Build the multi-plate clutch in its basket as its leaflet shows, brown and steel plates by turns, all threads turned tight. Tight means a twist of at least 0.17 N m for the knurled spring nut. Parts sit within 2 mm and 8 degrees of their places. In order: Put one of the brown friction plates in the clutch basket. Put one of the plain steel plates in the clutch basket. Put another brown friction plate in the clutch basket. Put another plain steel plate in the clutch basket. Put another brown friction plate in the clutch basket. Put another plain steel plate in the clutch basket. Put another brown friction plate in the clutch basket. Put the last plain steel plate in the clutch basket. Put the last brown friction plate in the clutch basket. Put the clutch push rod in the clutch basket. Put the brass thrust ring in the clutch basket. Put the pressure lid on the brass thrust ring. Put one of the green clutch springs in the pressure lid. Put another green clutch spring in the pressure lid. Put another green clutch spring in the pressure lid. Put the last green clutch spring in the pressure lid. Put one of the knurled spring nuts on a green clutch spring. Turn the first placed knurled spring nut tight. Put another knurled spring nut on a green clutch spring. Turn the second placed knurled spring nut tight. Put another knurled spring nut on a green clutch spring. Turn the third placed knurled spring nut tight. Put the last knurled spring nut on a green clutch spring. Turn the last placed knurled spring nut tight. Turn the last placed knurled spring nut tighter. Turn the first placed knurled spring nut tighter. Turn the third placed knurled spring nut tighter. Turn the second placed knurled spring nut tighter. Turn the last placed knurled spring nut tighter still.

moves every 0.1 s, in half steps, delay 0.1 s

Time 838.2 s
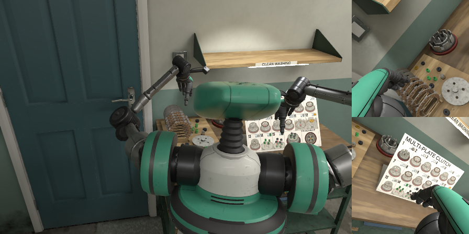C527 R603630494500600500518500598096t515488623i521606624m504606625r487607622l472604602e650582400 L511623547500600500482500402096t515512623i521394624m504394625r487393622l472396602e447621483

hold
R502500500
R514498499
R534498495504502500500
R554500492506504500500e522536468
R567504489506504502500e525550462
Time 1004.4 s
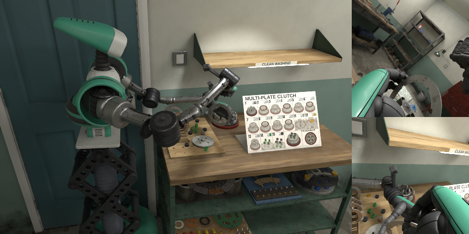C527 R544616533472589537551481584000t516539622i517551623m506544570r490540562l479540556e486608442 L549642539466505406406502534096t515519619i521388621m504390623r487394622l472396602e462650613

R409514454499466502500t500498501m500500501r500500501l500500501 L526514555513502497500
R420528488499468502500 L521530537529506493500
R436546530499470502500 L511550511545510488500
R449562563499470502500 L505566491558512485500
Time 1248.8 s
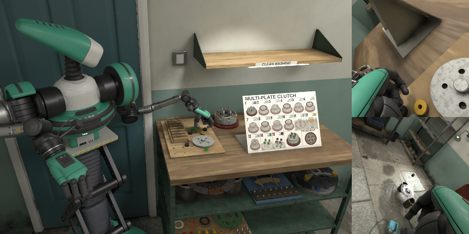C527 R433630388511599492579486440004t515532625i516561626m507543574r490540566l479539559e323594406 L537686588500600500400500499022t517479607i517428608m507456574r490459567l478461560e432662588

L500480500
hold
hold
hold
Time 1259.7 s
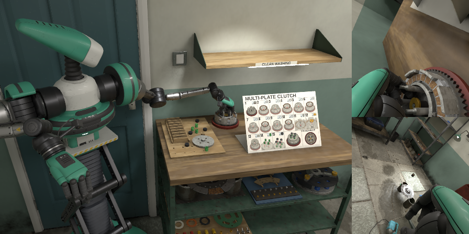C527 R433630388511599492579486440004t515532625i516561626m507543574r490540566l479539559e323594406 L576683628496594533401500489020t515478624i515428625m507457573r490460565l478461559e471643596

L500482500t500493499i501506499m500499499r500500499l501500499
L498462499t500491499i501508499m500500497r500500497l501499497
L496444495499500497500t500501500i500499500m499500501r500500501l501500501
L488438481496502491500l500500502
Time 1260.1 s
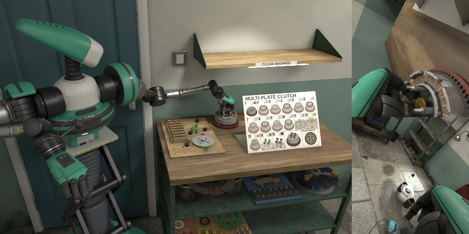C527 R433630388511599492579486440004t515532625i516561626m507543574r490540566l479539559e323594406 L576680628496594533401500489012t515472624i516434625m507457572r490460564l479460558e471642597

L470448461489504479500m500500502l500500502
L451468438485504475500l500500501
L438488421483502478500
L435506407483502490500
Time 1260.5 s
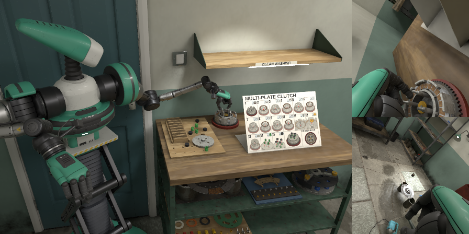C527 R433630388511599492579486440004t515532625i516561626m507543574r490540566l479539559e323594406 L569669618511596526401514490018t515476624i515430625m506457574r490460566l479461560e461648598

L433520402483500501500
L434526400483498509500e450530482
L436528401485498510500
L436528401486498512500
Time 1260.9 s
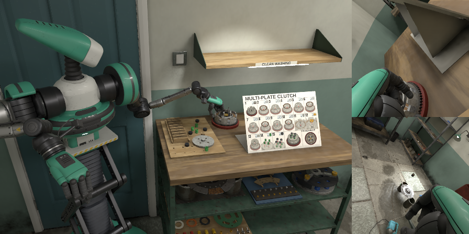C527 R433630388511599492579486440004t515532625i516561626m507543574r490540566l479539559e323594406 L557672600512598517402514489018t515476624i515430625m506457574r490460566l479461560e448657593

L434526400484498511500
L436526401484498511500
L438526405487500511500
L447522417488500509500
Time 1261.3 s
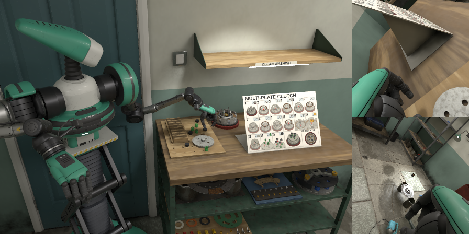C527 R433630388511599492579486440004t515532625i516561626m507543574r490540566l479539559e323594406 L542678577504600506401505486018t515476624i515430625m506457574r490460566l479461560e439662588

L462516440490500508500
L477510465494500506500
L492504486496500502500
Le500498504
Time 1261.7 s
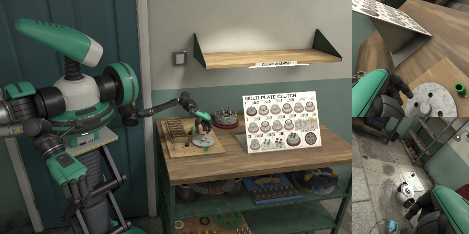C527 R433630388511599492579486440004t515532625i516561626m507543574r490540566l479539559e323594406 L534681566500600501401500486018t515476624i515430625m506457574r490460566l479461560e435665584

hold
L500500500
hold
L501506498
L502518497
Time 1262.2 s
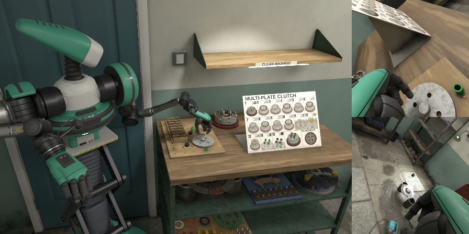C527 R433630388511599492579486440004t515532625i516561626m507543574r490540566l479539559e323594406 L534681566500600500401500486018t515476624i515430625m506457574r490460566l479461560e435665585

L502530497
L503536499
L500534500
L500526500
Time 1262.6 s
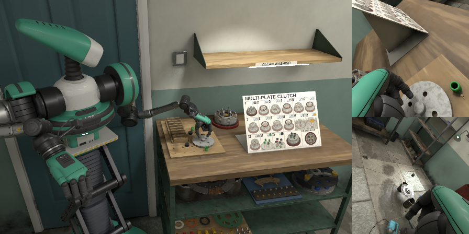C527 R433630388511599492579486440004t515532625i516561626m507543574r490540566l479539559e323594406 L535686565499600500401499486018t515476624i515430625m506457574r490460566l479461560e433665583

L500514500
L500506500
hold
hold
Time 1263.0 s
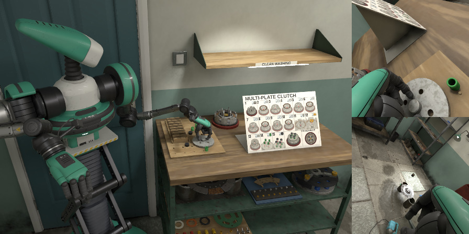C527 R433630388511599492579486440004t515532625i516561626m507543574r490540566l479539559e323594406 L535690565500600500401500486018t515476624i515430625m506457574r490460566l479461560e432666583

Lt500498500i500501500
Lt500496500i500503500
Lt500496500
Lt500496500i500503500
Lt500501500i500503500
Lt500501500i500499500
Lt500494499i500505499r500500499l500500499
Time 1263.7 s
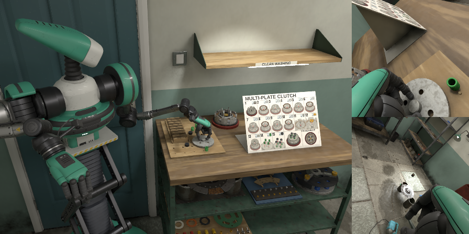C527 R432630388511599492579486440004t515532625i516561626m507543574r490540566l479539559e323594406 L535690565500600500401500486014t515474624i515432625m507457574r490460566l479461560e432666583

Li501506499m500500498r500500497l500500497
Lm500500497
Lt501492498i501506499m500500497r500500497l501500497
Lt501492498i501507498m500500497r500499497
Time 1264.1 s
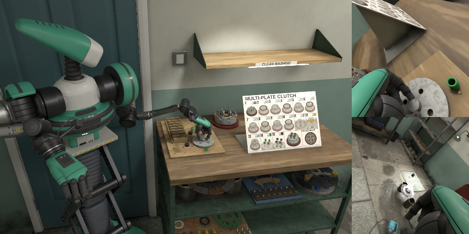C527 R432630388511599492579486440004t515532625i516561626m507543574r490540566l479539559e323594406 L535690565500600500401500486010t515471624i516435625m507457571r490460563l478461557e432666583

Lt501490498i501508498m500500497l501499498
Lt501490497i501510497m500500497r500499498l500499498
Lt501488497i501511497m500500497r500499498l500500498
Lt501487497i501512497r500499497l500500498
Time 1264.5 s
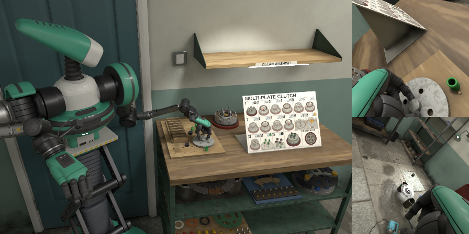C527 R433630388511599492579486440004t515532625i516561626m507543574r490540566l479539559e323594406 L535690565500600500401500486009t515470624i516436625m507457568r490459560l479460555e432666583

Lt501486496i501513496m500499498l500499498
hold
Lt501485496i502514496m500499498r500499498l500499498
Lt501488497i502512497m500499498
Lt501493498i501507498m500499498
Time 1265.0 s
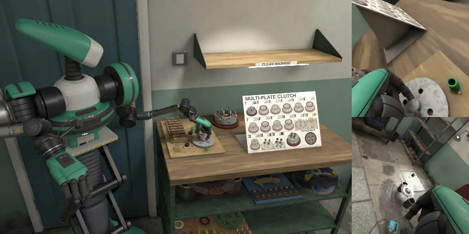C527 R433630388511599492579486440004t515532625i516561626m507543574r490540566l479539559e323594406 L535690565500600500401500486009t515470624i515436625m507456565r490458558l478459552e432666583

L500498500t501494499i501506499
L500490500l500500501
L502478501501502498500m500500501r499500501
L504460505t500493498i501507498
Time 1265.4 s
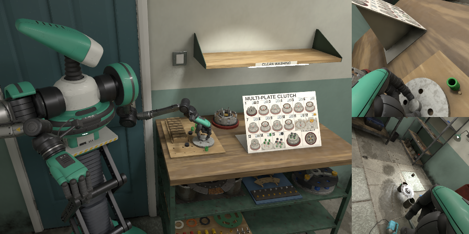C527 R433630388511599492579486440004t515532625i516561626m507543574r490540566l479539559e323594406 L535689565500600500401500486010t515470624i515435625m507455563r490457556l478458551e432666583

L505444515502500497500
L516440540502498492500t500491498i501510498r500500499
L528446566505496487500t501489497i502511497m500500499l501500499
L537456590508496484500t501487497i502513497r500499499
